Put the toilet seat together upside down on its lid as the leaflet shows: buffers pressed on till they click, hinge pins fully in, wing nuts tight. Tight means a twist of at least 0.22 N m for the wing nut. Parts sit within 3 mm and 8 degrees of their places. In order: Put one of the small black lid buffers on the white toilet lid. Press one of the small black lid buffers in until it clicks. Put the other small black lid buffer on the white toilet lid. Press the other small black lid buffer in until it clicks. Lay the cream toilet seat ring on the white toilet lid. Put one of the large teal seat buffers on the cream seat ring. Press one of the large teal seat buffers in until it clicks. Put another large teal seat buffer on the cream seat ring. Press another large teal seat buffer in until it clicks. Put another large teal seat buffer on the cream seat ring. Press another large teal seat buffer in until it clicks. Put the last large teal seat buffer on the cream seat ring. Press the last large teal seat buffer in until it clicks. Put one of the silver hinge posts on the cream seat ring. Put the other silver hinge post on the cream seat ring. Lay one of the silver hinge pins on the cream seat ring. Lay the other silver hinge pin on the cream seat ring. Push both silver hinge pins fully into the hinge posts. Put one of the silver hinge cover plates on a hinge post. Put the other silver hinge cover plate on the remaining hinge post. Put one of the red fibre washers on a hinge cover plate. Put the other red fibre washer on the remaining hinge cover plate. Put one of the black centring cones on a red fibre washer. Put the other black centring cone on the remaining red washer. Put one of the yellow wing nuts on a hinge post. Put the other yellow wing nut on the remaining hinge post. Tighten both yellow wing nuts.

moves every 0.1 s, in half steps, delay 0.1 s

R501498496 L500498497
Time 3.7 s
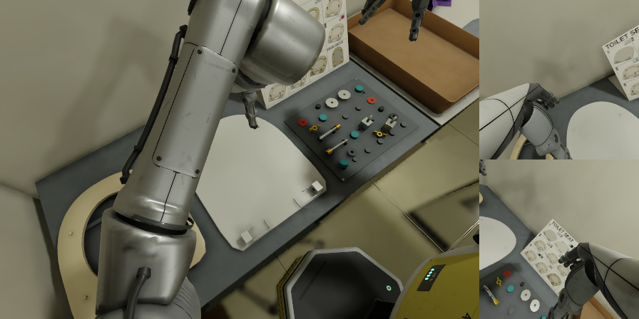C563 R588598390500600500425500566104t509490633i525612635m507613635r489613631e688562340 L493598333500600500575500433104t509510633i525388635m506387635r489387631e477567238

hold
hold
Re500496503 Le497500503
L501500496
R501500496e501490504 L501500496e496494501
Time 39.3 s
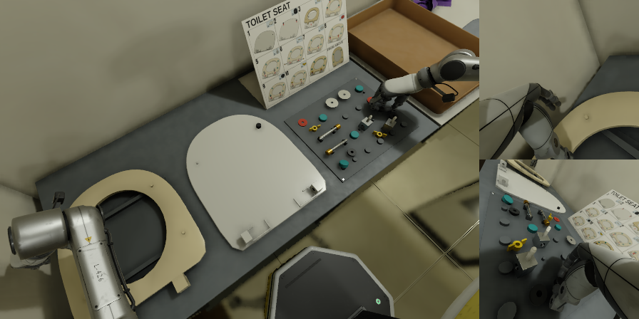C563 R620677389497600501402497520005t517535622i519566623m507547580r489544571e695586327 L377661270500600500598500520087t510501634i526397635m507397635r489457572e462616210

Rt500509497i501491496m500500496
Rt500509498i501492497r500500497
Rt500508498m500500497r500500497
Rt500508498m500500497r500500497
Rt500508498m500500497r500500497
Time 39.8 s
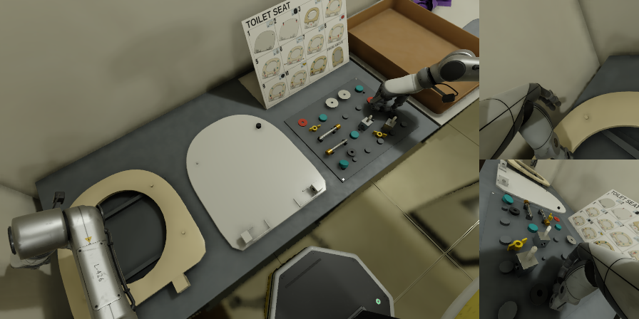C563 R620678389497600501402497520004t517536621i519565622m507547576r489544567e695586327 L377661270500600500598500520087t510501634i526397635m507397635r489457572e462616210

Rt500508498m500500497r500501497
R501498498t500508498m500500497r500501497
R501480498t500508498m500500497r500501497
R495458497t500508498m500500497r500501498
R471438490t500508498m500501497
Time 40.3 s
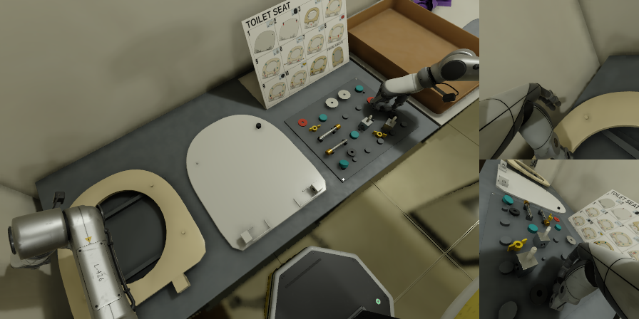C563 R620675389497600501402497520004t517537622i519565623m507547570r489545562e697583327 L377661270500600500598500520087t510501634i526397635m507397635r489457572e462616210

R443424480t500508497r500501499
R422418473t500508497m500501499
R409424470t500508497
R399448467t500508498
R389474463t500508498
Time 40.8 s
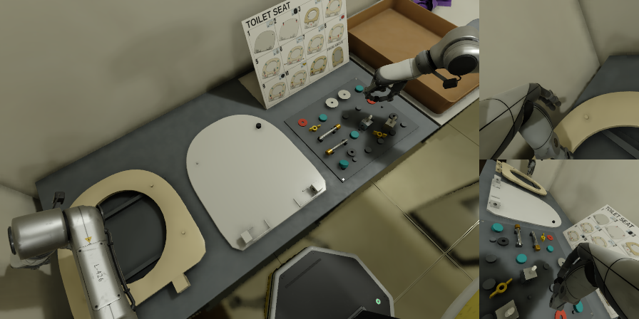C563 R601655383498600501402498520004t517537622i519565623m507549568r489546560e694581331 L377661270500600500598500520087t510501634i526397635m507397635r489457572e462616210

R385496463t500508498
R382506463501498503500t500508497
R382508460t500508497
R382508460t500508497
R382510460t500508498
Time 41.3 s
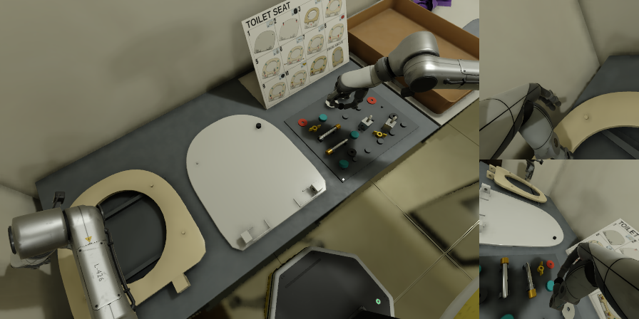C563 R568656373497600500402497519004t517537622i519565623m507549568r489546560e673601336 L377661270500600500598500520087t510501634i526397635m507397635r489457572e462616210

R382510460t500508498
R383508461t500508498
R383510461t500508497
R383510461t500508497
R383510461t500508497
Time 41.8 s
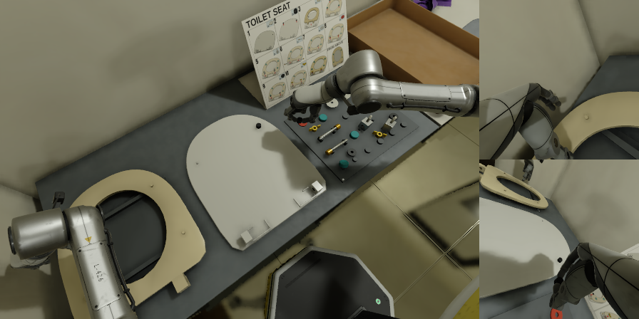C563 R535659363497600500402497519004t517537622i519565623m507549568r489546560e643615337 L376661270500600500598500520087t510501634i526397635m507397635r489457572e462616210

R383510461t500508498
R383510461t499507498
R386510461t499508498
R385510463502498501500t499508497
R385510463t499508497
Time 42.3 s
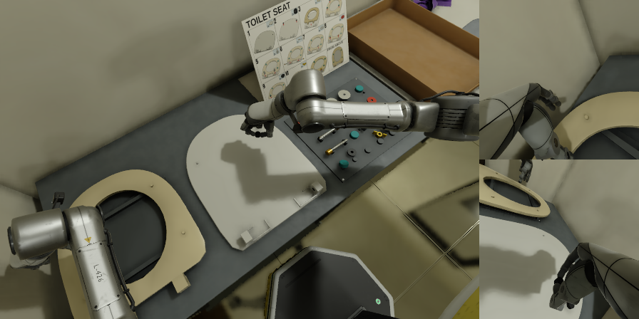C563 R505662354498600500402498519004t517537622i519565623m507549568r489546560e618618334 L376661270500600500598500520087t510501634i526397635m507397635r489457572e462616210

R385510463t499508497
R387510464t499508497
R388512465t499508497
R394518467502500501500t499508498
R407524470t499508498e395454459
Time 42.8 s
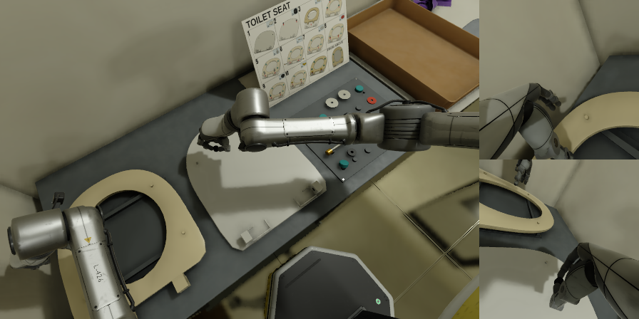C563 R469666343498600500402498518004t517537622i519566623m507549568r489546560e579612323 L376661270500600500598500520087t510501634i526397635m507397635r489457572e462616210

R443532480t499508498e431462477
R482536495t499508497e467478492
R502524504t499508497
Rt499508497
Rt499506498i501493498
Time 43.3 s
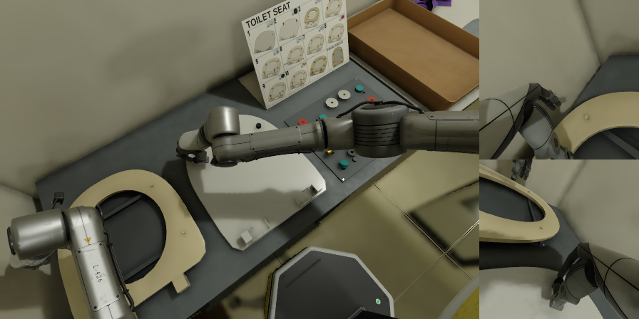C563 R458673339498600501402498518004t517537622i519565623m507549568r489546560e570606320 L376661270500600500598500520087t510501634i526397635m507397635r489457572e462616210

Rt499503499i501496499
Rt499502499i501497499m500500501r500500501
Rt499502499
Rt498503499m500500502
Rt499504499i500496499r500500501
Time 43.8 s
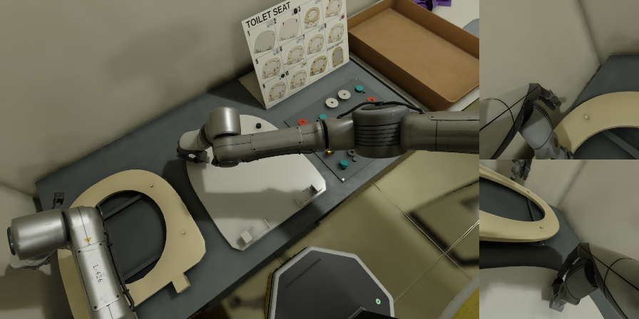C563 R458673340498600501402498518005t517535622i519566623m507549569r489546561e570606320 L376661270500600500598500520087t510501634i526397635m507397635r489457572e462616210

Rt499504499
Rt499504499
Rt499504499r500499501
Rt499504499
Rt499504499
R506496499t499504499
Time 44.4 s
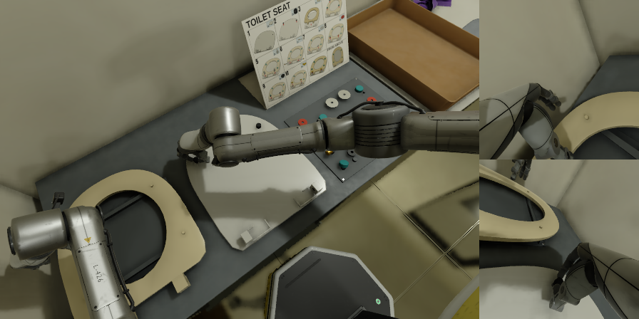C563 R458673340498600501402498518005t517535622i518565624m507549570r489545563e570606320 L376661270500600500598500520087t510501634i526397635m507397635r489457572e462616210

Rt499504499
Rt499504499
Rt499504499
Rt499504499i501496498m500499501
R502500497t499504499
R503506495499500502500t499504498e493494500
R505510493t499505499e493492503
